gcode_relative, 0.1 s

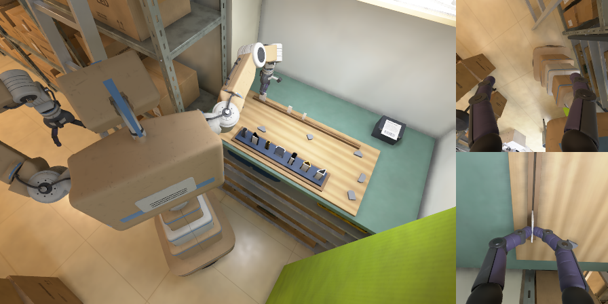R 333 -688 91, 1 0 -100, -47 88 0, 0, tips 0 -7 145, 0 7 146. L 318 257 255, 0 0 -100, 0 -100 0, 126, tips 0 75 146, 0 -74 147. Base. Camera -431 -65 979, 47 -24 -85, -45 -89 0

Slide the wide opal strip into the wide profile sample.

T1 G91 G1 X-0.9 Y0.6 Z20.8
